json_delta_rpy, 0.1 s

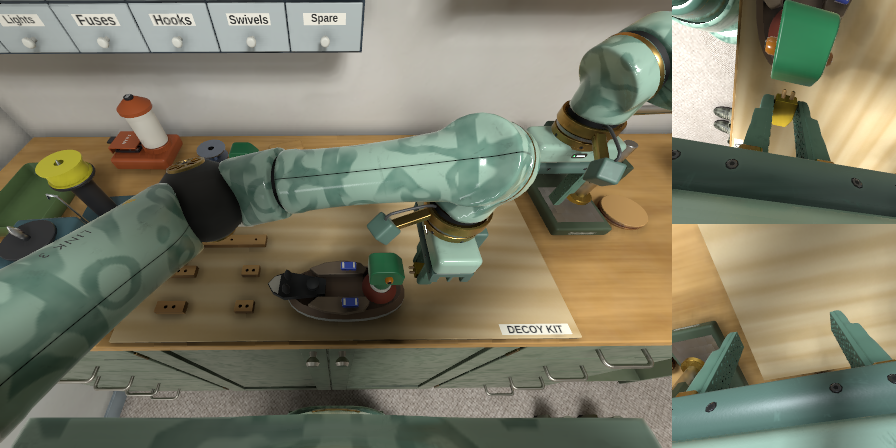R 444 -316 158, 0 -1 -100, -1 100 -1, 90. L 328 -131 128, 1 1 -100, 100 1 1, 22. Base. Head 0 54. Camera 130 0 512, 59 0 -81, 0 -100 0

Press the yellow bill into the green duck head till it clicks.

{"left": {"position": {"x": -0.2, "y": 1.8, "z": -0.7}, "rotation": {"roll": -0.2, "pitch": 0.0, "yaw": 0.2}, "grip": 0.15}}
